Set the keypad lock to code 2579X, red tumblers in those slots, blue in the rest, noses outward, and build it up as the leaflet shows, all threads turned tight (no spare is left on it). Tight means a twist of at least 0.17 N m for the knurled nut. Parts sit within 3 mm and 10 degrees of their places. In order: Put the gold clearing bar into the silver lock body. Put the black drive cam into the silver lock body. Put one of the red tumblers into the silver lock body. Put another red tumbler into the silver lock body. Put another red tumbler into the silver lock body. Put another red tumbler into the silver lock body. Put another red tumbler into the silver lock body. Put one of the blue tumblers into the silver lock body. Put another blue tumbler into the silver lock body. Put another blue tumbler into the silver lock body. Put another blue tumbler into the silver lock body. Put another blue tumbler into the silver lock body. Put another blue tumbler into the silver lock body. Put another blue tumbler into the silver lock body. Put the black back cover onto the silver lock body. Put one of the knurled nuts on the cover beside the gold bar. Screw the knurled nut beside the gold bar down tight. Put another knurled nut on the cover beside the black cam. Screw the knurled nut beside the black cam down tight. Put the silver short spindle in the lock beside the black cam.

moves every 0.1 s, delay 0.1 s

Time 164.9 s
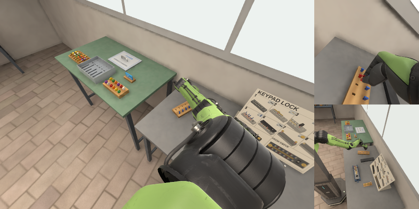C552 R561682409507600505585491552000t515540625i516554626m507545565r490543557e551612324 E454552

R517485512505485494500
R515482513505484494500
R511482512505484494500
R508482510505484494500
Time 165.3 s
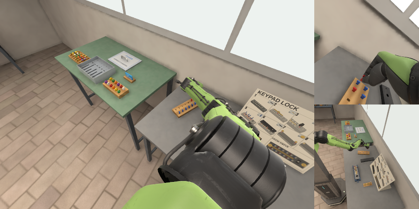C552 R568676415514598515571480568000t515540625i516554626m507545565r490543557e559610322 E454552

R505482509504483494500
R501483508504483494500
R499484506503483494500
R496485504503483494500
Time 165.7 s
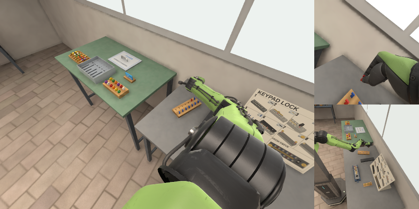C552 R569668419518595524550470581000t515540625i516554626m507545565r490543557e569606320 E454552

R493486503502483494500
R490487502501483494500
R489488500501483494500
R487490498501482494500
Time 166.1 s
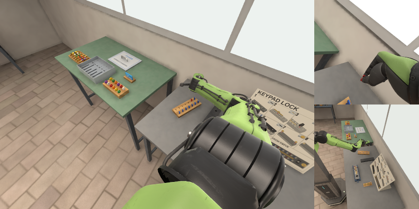C552 R566662420519593532526464590000t515540625i516554626m507545565r490543557e576601318 E454552

R485491496500482494500
R483493494500483495500
R481495493499483495500
R480496491499482495500
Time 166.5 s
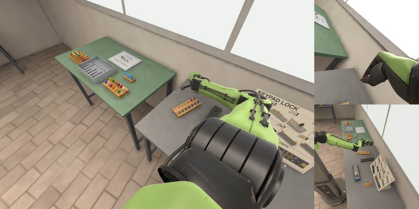C552 R561659419518591537502462593000t515540625i516554626m507545565r490543557e582595317 E454552

R480497488499482495500
R479498486498483496500
R479499484498483496500
R478501482497482496500
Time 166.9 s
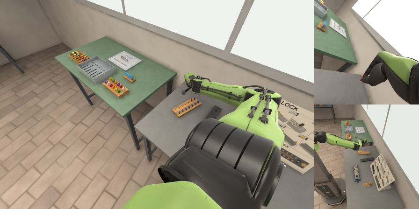C552 R552657415516591539476465590000t515540625i516554626m507545565r490543557e586589317 E454552

R478502480497482496500
R478503478496482496500
R478503476496482497500
R478504474496482497500
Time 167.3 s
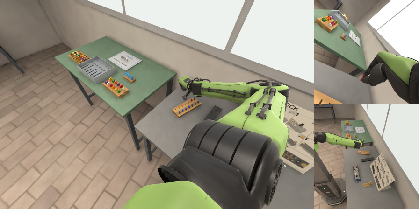C552 R542659405510592539448472581000t515540625i516554626m507545565r490543557e588583318 E454552

R478506471495483497500
R479506469495483497500
R479506468495482498500
R480507466494482498500
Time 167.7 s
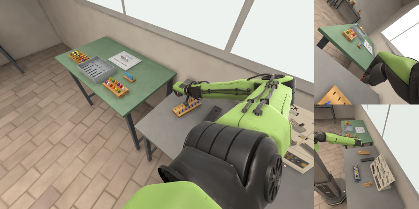C552 R532661393505594534428480567000t515540625i516554626m507545565r490543557e589577320 E454552

R482507464494483498500
R483507462493483499500
R484506460493483499500
R485506458492483499500
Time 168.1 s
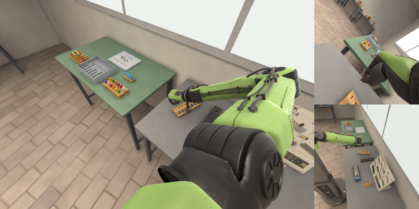C552 R525665377500596527413487548000t515540625i516554626m507545565r490543557e589572321 E454552

R486506457492483499500
R487505456491484500500
R488504455491484500500
R490503453491484500500
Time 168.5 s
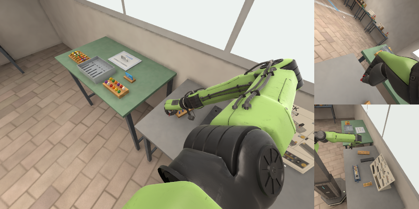C552 R519667359496599515404492527000t515540625i516554626m507545565r490543557e588567324 E454552

R492502453491485501500
R494501461492488501500
R497500471493491501500
R499500484496495500500
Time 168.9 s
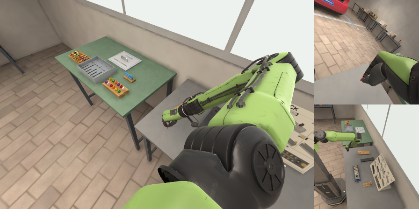C552 R516668340493600502401493508000t515540625i516554626m507545565r490543557e586564326 E454552

hold
hold
hold
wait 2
B499500494
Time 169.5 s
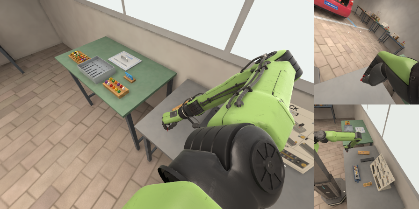C552 R516668337493600500400493505000t515540625i516554626m507545565r490543557e585563327 E454552

B498500483
B496500470
Rt503508498i502490497 B494500459
B493500449
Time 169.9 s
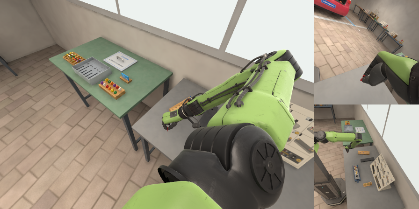C552 R516668337493600500400493505000t515540625i516554626m507545565r490543557e586563327 E454552

B492500440
B491501433
R500500500 B490501427
B490501424
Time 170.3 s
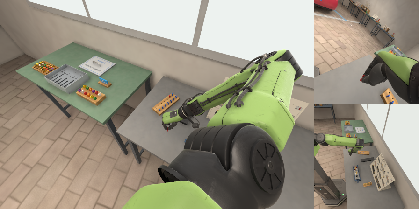C552 R516668337493600500400493505000t516539625i517553626m507545565r490543557e585563327 E454552

B490501422
R500500499 B490501422
B490501424
B491501428
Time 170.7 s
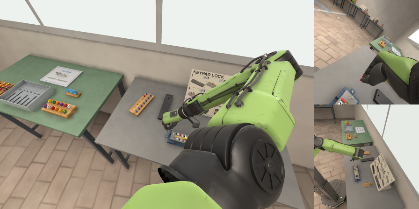C552 R516668338493600500400493505000t516539625i517553626m507545565r490543557e588563324 E454552

B492501434
B493501442
B494501451
B496501462
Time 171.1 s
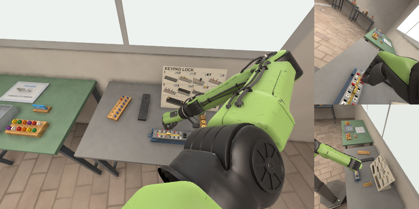C552 R516668338493600500400493505000t516539625i517553626m507545565r490543557e585563327 E454552

R498499500 B497501473
B499501485
hold
hold
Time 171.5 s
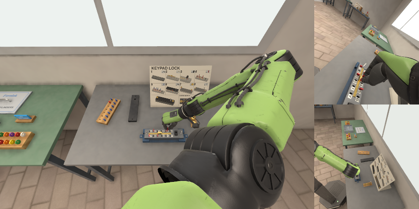C552 R516668338493600500400493505000t516539625i517553626m507545565r490543557e585563327 E454552

hold
hold
hold
R499500500501500500500 B500500500
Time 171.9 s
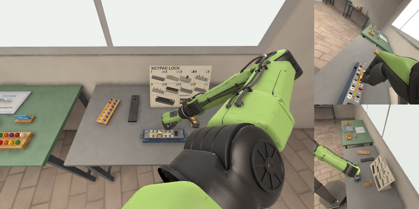C552 R516668338493600500400493505000t516539625i517553626m507545565r490543557e585563327 E454552

R498500500502501500500
hold
hold
Rt501509497i501491497
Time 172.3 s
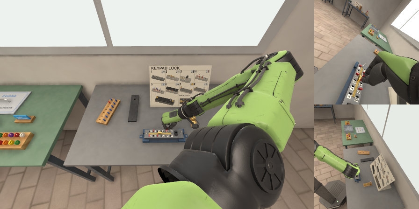C552 R515668338493600501400493506000t516539625i517553626m507545565r490543557e586564327 E454552

hold
hold
R500504500e501505499
R500512499e501513499
R500521500e502521498
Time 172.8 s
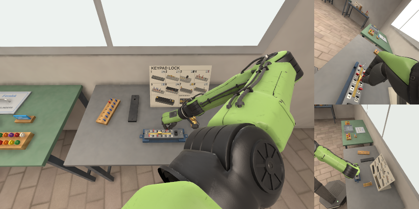C552 R515668338493600502400493506000t516539625i517553626m507545565r490543557e586564327 E454552

R499527500e502525498
R499528501e503526497
R498527500e501524498
R497522500e499521502
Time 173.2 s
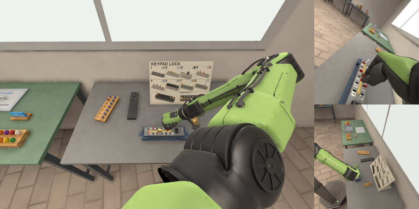C552 R516668337493600502400493507000t516539625i517553626m507545565r490543557e586566326 E454552

R497514500e497514503
hold
R500500500
hold
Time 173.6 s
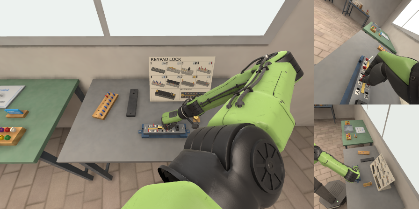C552 R515668338493600502400493506000t516539625i517553626m507545565r490543557e586564327 E454552

hold
hold
R500501500501500502500
R500502499502499503500
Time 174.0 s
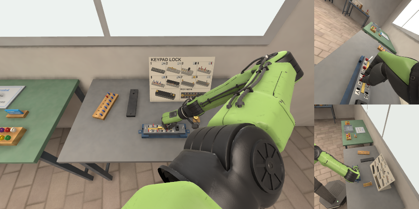C552 R515668338493600502400493506000t516539625i517553626m507545565r490543557e586564327 E454552

hold
hold
hold
hold
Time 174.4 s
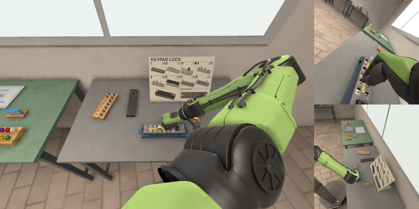C552 R515668337490599503401490505000t516539625i517553626m507545565r490543557e587566325 E454552

hold
hold
R500503500
R500504500
R500503500
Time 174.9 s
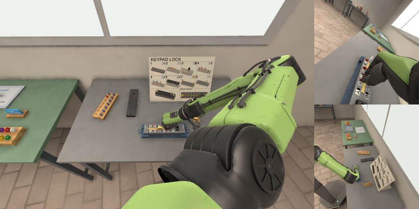C552 R515668338490599503401490505000t516539625i517553626m507545565r490543557e587566325 E454552

hold
hold
R500501500
R500505500e500505500
R500509500e500510500
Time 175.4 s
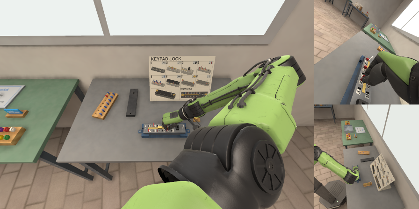C552 R515668338490599503401490505000t516539625i517553626m507545565r490543557e587566325 E454552

R500510500e500511500
R499506500e500507500
hold
hold
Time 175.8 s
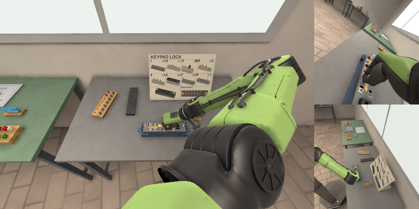C552 R515668338490599503401490505000t515539625i517554626m507545565r490543557e587566325 E454552

hold
Rt500505498i500495498
Rt500501500i500499500
Rt500499500i500501500
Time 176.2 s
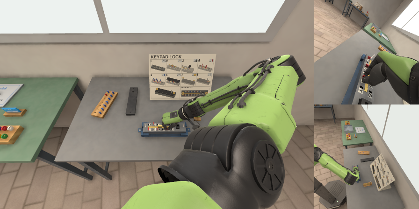C552 R515668338490599503401490505000t515539625i517554626m507545565r490543557e587566325 E454552

Rt500497500i500502500
Rt500495500i500503500
Rt500493500i499508499m500500502r500499502
Ri499510499m500499505r500499505
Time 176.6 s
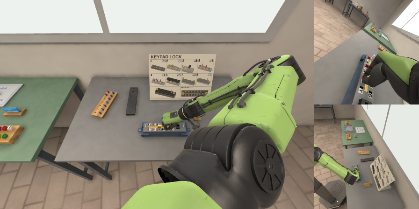C552 R515668338490599503401490505000t515538624i516554626m507545565r490543557e587566325 E454552

Rt500494500i499506498m500499507r500498506
Ri500501500m500499504r500499505
Rt500495500m500499503r500499503
Rt500496501i500498500m499500502r500500502
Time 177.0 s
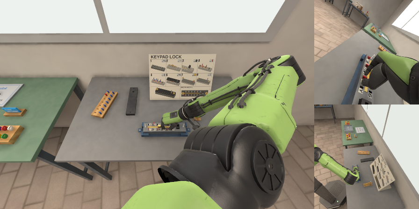C552 R515668338490599503401490505005t515533624i516562625m507543571r490540564e587566325 E454552

Rt500497501
Rm500501502r500500501
Rt500498501
hold
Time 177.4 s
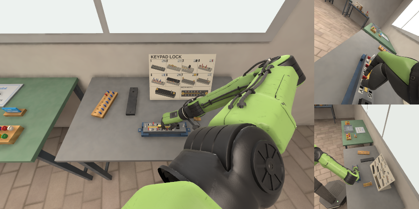C552 R515668338490599503401490505005t515532624i516560625m506543574r490540566e587566325 E454552

hold
hold
R501501500
Rt500498501
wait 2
Rt501498501
hold
R501499500
R501494500e502494498
R500486500t500499500e502487498
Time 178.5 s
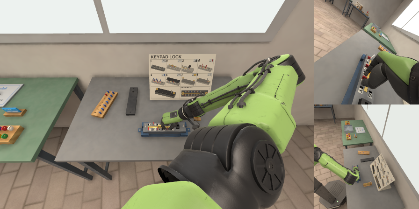C552 R515668338491600503401491505005t515532625i516560625m507544574r490540566e587565325 E454552

R500483499t500502499e501484499
R500486499e501487499
hold
Rt499501500
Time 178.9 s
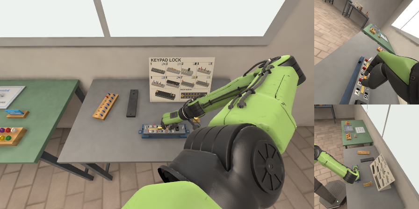C552 R515668338490599503401490505004t516533624i516560625m507544574r490540566e587566325 E454552

hold
hold
hold
R497497498500497501500
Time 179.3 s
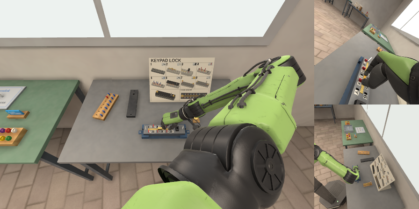C552 R516668337490599503401490505004t515533624i516560625m507544574r490540566e587566324 E454552

R494494497501492502500
R491491496502487503500
R489489495502484503500
R489487495502482503500
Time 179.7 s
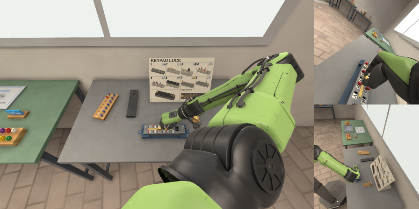C552 R514667337488599503401488498004t515534624i516560625m507544574r490540566e586564327 E454552

R490488495503481503500
R492488496503481503500
R493488497502481503500
R494489499502481502500t500499500
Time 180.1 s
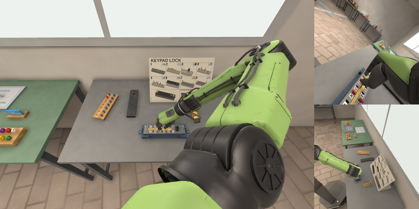C552 R509661335482598503407484468004t515534624i516560625m507544574r490540566e579558332 E454552

R495490500503481501500
R496491502503482500500
R497491504503482499500
R497492507504482498500
